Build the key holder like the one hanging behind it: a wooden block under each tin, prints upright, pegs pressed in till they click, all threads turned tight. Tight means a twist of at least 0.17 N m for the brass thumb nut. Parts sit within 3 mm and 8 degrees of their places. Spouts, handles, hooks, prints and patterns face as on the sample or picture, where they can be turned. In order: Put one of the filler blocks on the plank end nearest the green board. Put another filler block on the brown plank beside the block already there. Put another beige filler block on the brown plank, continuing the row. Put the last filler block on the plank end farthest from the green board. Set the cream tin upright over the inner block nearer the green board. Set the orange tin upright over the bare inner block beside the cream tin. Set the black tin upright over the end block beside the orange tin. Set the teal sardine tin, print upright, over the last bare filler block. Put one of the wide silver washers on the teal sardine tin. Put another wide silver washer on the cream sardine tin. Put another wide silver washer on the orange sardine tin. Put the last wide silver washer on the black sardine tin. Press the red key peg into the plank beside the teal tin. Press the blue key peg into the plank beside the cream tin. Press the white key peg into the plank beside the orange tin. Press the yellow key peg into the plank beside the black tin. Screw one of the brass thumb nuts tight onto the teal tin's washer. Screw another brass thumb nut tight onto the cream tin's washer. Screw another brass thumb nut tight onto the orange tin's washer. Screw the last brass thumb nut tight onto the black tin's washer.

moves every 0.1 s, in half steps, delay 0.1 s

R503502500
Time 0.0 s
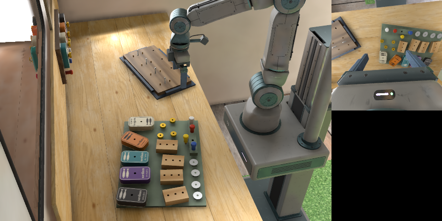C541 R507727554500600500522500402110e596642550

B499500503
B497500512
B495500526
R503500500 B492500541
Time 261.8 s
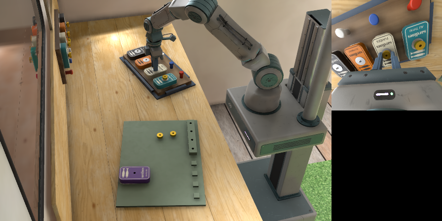C541 R482779642499600501509501400022e530671584

R510504493497624497500e464540460
R509504492497624497500e465540461
R509504489496622498500e465542461
R508504488496622498500e466542463
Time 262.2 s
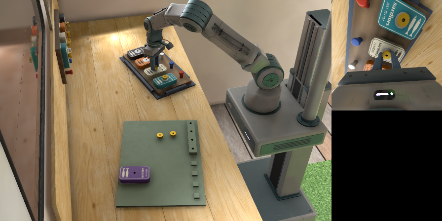C541 R482779643499600501431500428022e525676576

R508504488496622498500e466546466
R506504486496622498500e468546467
R504504486496620498500e469548469
R504504486496622498500e470548470
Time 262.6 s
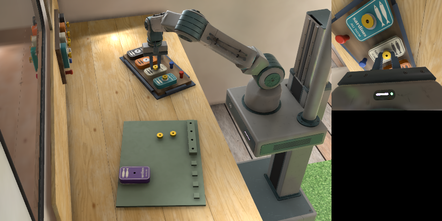C541 R482779643499600502400499504022e520683570

R502504485494622500500e472550472
R501504486494622500500e474548475
R501504486496622498500e476548476
R499504487496622498500e477548478
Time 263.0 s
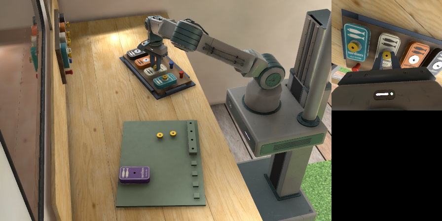C541 R483779643500600501437499578023e516690565

R498504489497622500500e478548479
R499504490497620500500e480546483
R503504492497604500500e482540486
R505504490497582500500e486532491
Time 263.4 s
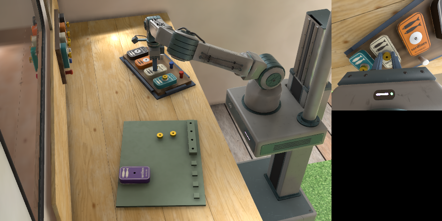C541 R482779643500600501511499599023e513697562

R505504490497548500500e490524492
R502504490497522500500
hold
hold
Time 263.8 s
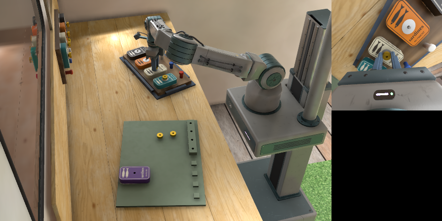C541 R482779643500600501532499595023e513699561

R502504490497502500514
hold
hold
hold
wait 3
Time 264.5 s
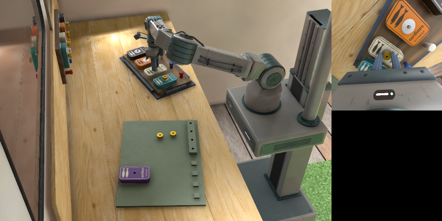C541 R482779641500600501532499595037e513699561

hold
hold
R503500503
hold
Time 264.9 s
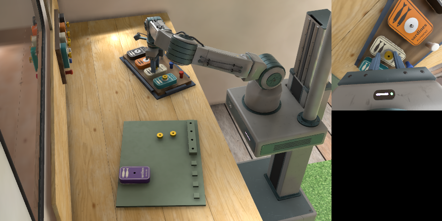C541 R482779641500600500532500595037e513699561

hold
hold
R501480499
R503462497
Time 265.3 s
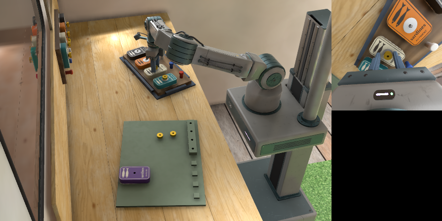C541 R482779642500600500533500595037e513698561

R505454490
R507464478500498500500
R512476448500486500500e518488454
R518484419500472500500e529484431
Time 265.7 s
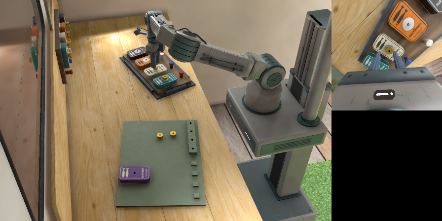C541 R483771638500600500531500595037e517693556

R522492396500448500500e542476419
R522496391500428500500e552468420
R524500389499414501500e559466425
R524500389499408501500e563464432
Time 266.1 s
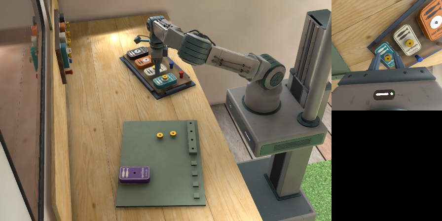C541 R487769618500600500492500600037e529685540

R524502395500406500500
R523500398500406500500
R521502400500406500500
R521500400499404501500e564470469
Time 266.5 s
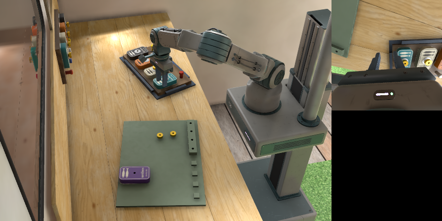C541 R491769596500600500432500573037e544675530

R521500400500404500500
R523500401500406500500
R522500399500406500500
R522500399499406501500e551476491
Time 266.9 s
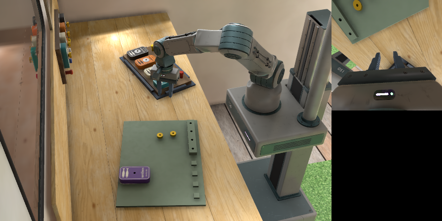C541 R495769576500600500401500515037e560667527

R522502393499408501500
R524504392499412501500
R522510399500422500500
R519518410500434500500
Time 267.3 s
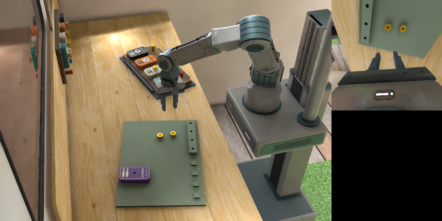C541 R499769554500600500412500452037e572661527

R513528437500458500500
R509530465499478501500
R505522487
hold
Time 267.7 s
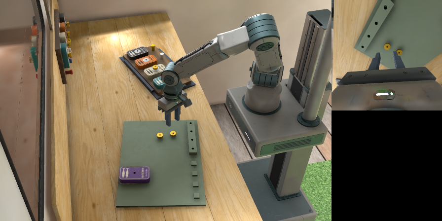C541 R502775542499600500428500430037e573662526

hold
hold
hold
hold
R503522503e473526479
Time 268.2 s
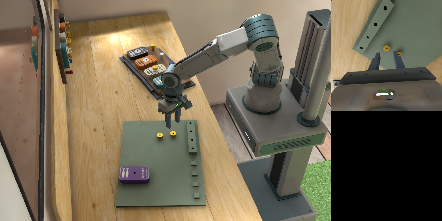C541 R502775542499600500428499430037e572662526

R503544503
R501560501
R500560500
R503552500
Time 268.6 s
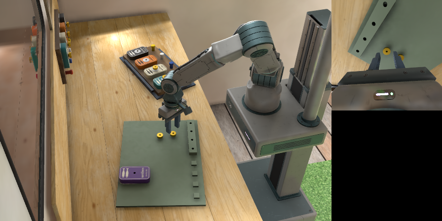C541 R501785543500600500428500430037e566667522

R503538500
R503518500
hold
hold
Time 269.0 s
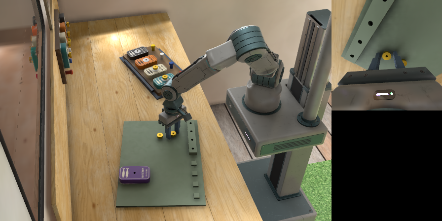C541 R502790543500600500428500430037e564669522

R501500501500500500496
hold
R501500501500500500496
R503500500
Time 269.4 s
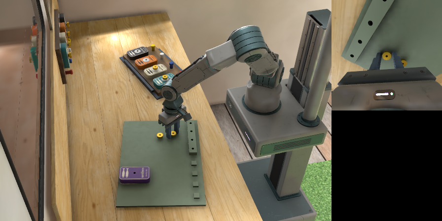C541 R501790543500600500428500430029e563669522

R503500500500500500496
hold
R501502501500500500496
hold
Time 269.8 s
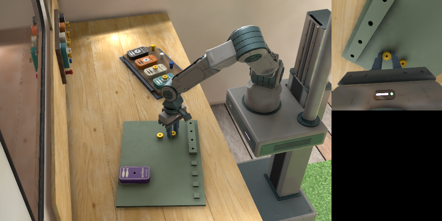C541 R502790543500600500428500430024e563669521

hold
hold
R503480500
R503454503500500500496
R499424511500496500509e525478513
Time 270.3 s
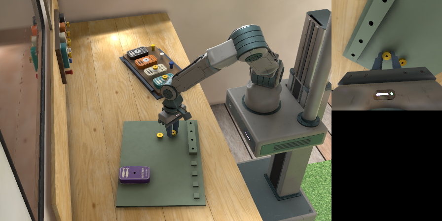C541 R502786543500600500428500430024e566667523

R496408525500488500500e524472524
R489414553500470500500e505468541
R483434583501452501500e479472557
R475462604500440503500e454482563
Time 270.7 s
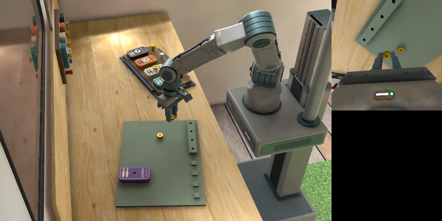C541 R499770552500600500443500418024e570658533

R475480609499434501500
R475494612500430500500
R473498613501426501500
R473500613500422503500
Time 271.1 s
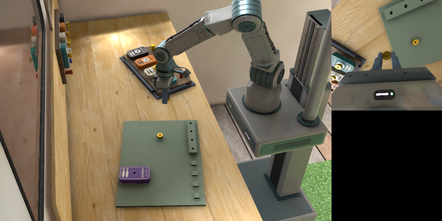C541 R493767575500600500489500401024e561655547

R475500612500418503500
R473500613501416501500e438518556
R473500613501416501500e436522555
R475500612501418501500e439524561
